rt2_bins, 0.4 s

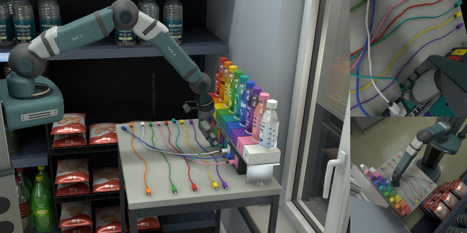R 647 -221 44, 14 -66 -74, 24 74 -62, 2, tips 16 35 124, 16 58 125, 6 45 63. Base. Camera -174 -1384 752, 45 80 -39, 87 -48 1

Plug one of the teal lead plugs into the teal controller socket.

0 132 128 127 130 128 123 255 128 128 128 128 128 129 128 128 128 128 128 128
